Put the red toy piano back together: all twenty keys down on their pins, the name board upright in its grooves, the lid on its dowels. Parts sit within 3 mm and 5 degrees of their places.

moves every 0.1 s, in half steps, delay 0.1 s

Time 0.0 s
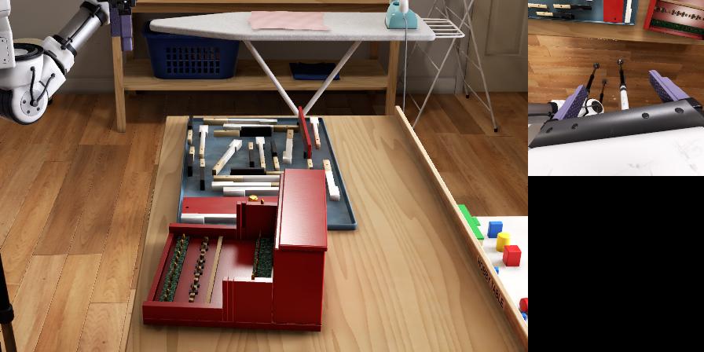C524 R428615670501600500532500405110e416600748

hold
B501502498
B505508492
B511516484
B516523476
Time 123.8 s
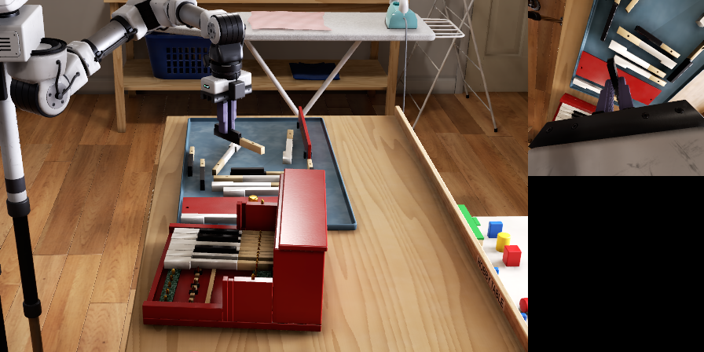C524 R480670691501600501570499571010e432618768

R466498388498454499500e562506433
R467506386499454502500e560500424
R471516387499456502500e562512418
R473522388498460499500e555510412
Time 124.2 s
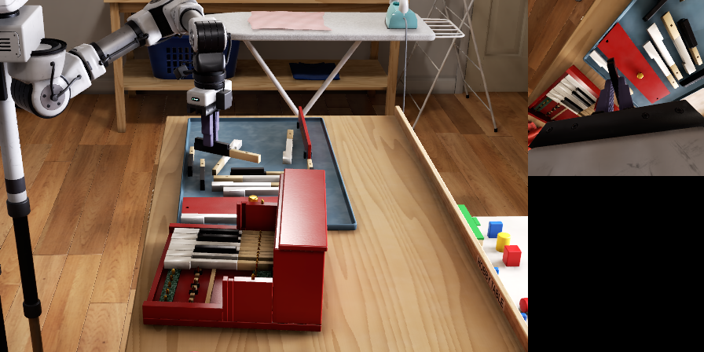C524 R472670668501600500543500590010e444619754

R476528391499464498500e546502409
R476532391501466498500e540500406
R478538391500470500500e546528401
R480542390498476499500e540536399
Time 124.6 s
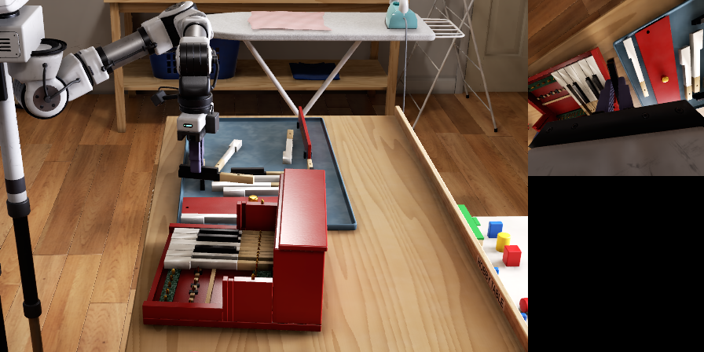C524 R466675645501600500517499599010e455620734

R486542392e530528398
R492542393498496499500
R507542398
R528544406
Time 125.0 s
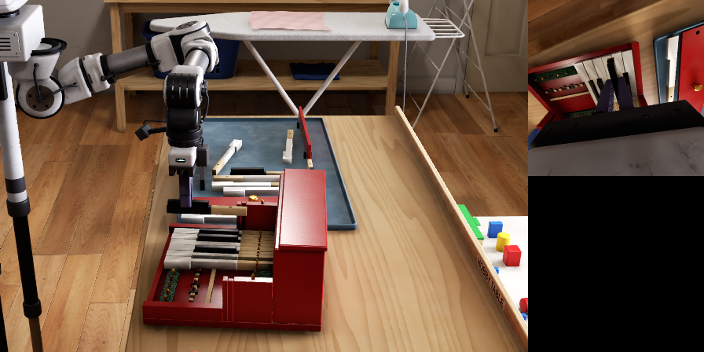C524 R463684622501600500506500600010e462626712

R550538429
R561528456
R554516480
R539508495
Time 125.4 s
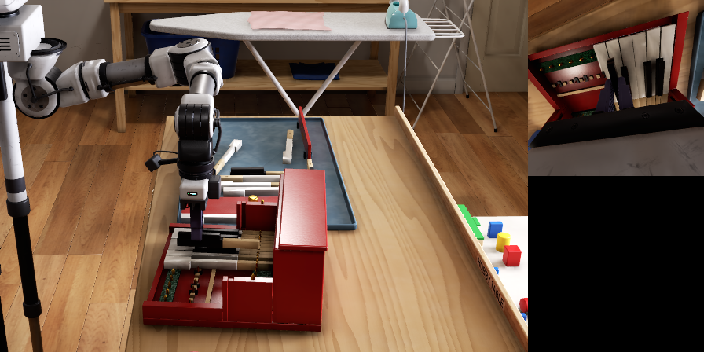C524 R471692606501600500506500600010e463632697

R521504500
hold
hold
hold
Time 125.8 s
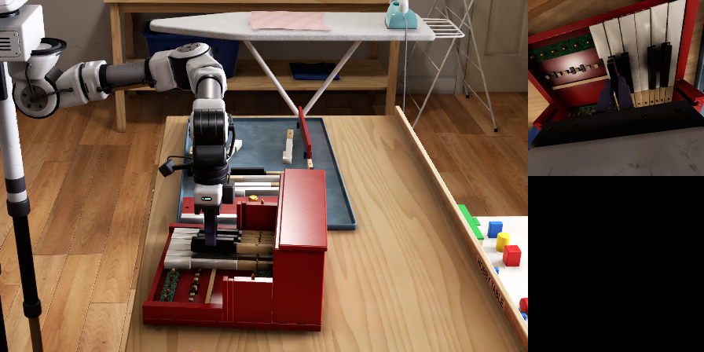C524 R476694605502600499506501600010e463633695

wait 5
R502502501
R502506499
R502510499
R502512499
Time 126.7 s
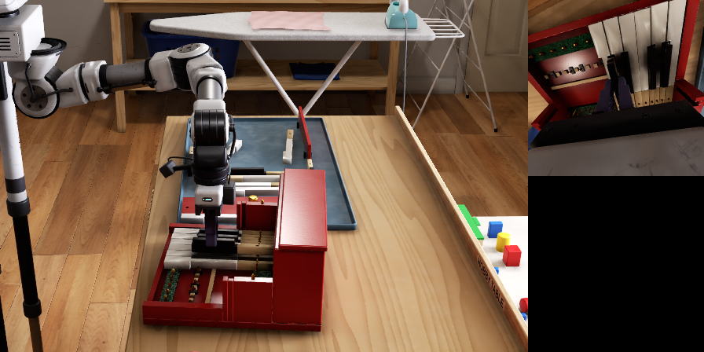C524 R477694605501600499506501600010e463633695

R502512501
R500512500
R500512500
R500512500
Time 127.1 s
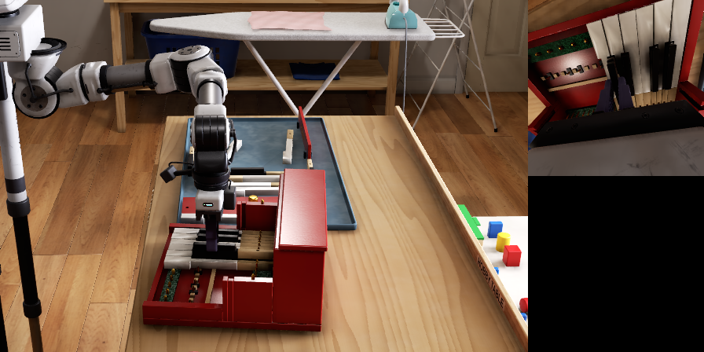C524 R477697605501600499506501600010e463634695

R500512500
R500512500
R500512500
R500512500
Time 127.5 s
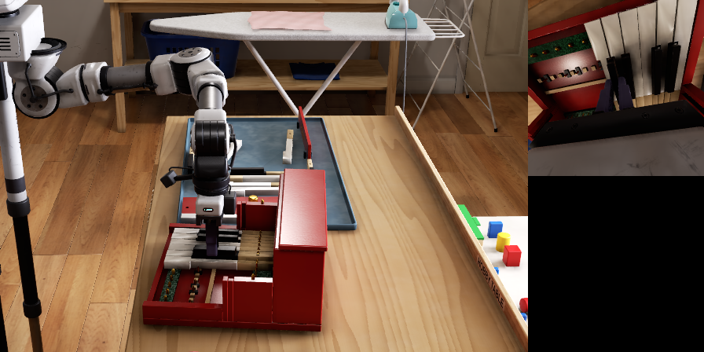C524 R477699605501600499506501600010e464636695

R500510500
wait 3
R500500500500500500510
R500500500500500500504
hold
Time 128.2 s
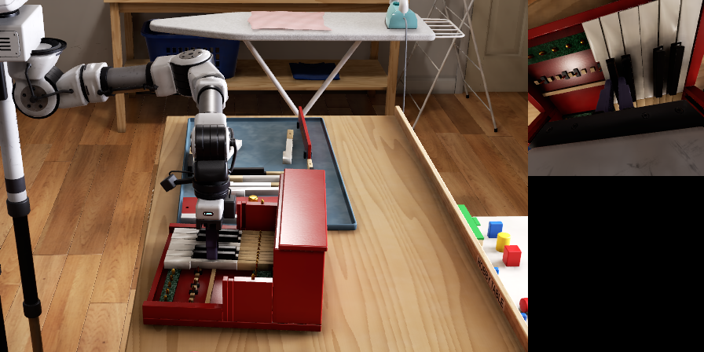C524 R477701605501600499506501600010e464637695

hold
hold
hold
R500494500
R500482500
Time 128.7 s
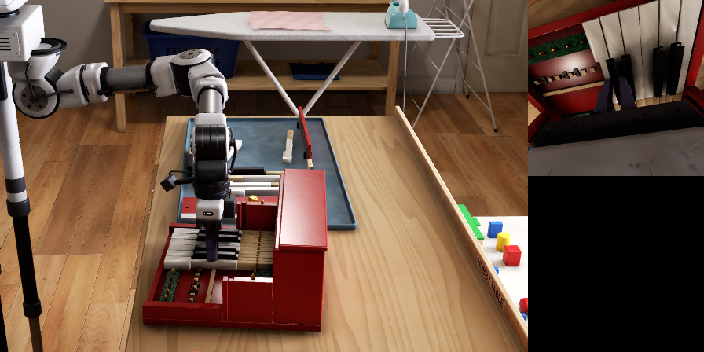C524 R477701605501600499506501600014e464637695

R500472506
R502466521
R505472547502500501506
R509482576
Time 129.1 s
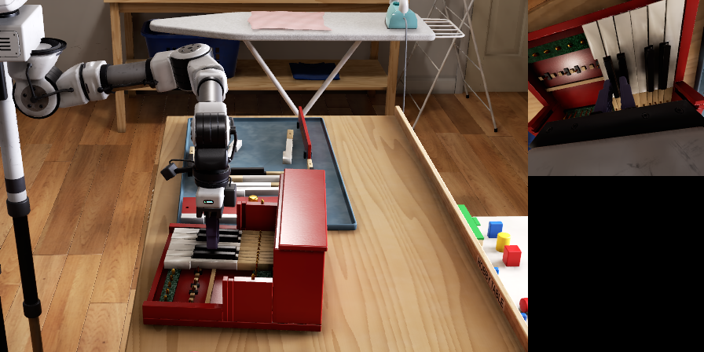C524 R477695608502600499506501600014e464634697

R511492597500500500500
R512500608
R511504610500496500500
R511506610500486500500e482504603
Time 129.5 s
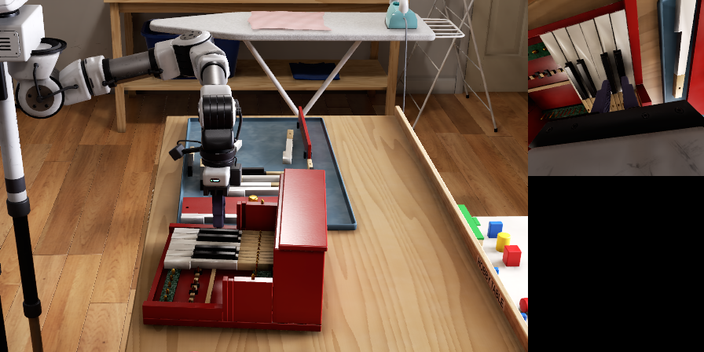C524 R480694628502600499506501600020e463631715

R511504610500474500500
R513504610501464502500
R513504610501458502500
R516506609502452501500
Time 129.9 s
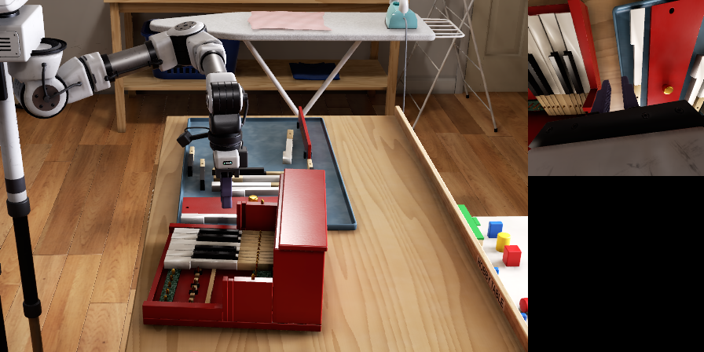C524 R482695651501600499486501599020e458631737

R520506610500448500500
R521506611500444500500
R522504609499442502500
R525504607501440502500
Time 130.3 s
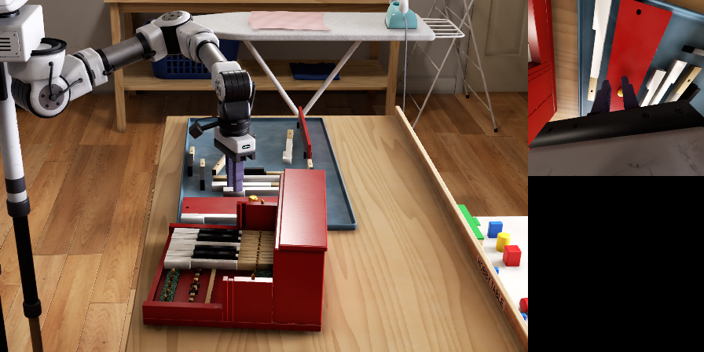C524 R486696675502600500449501586020e448629755

R529504607501440502500
R531504607500442500500e454502551
R533504606500442500500e455504547
R533504606500444500500e460502538
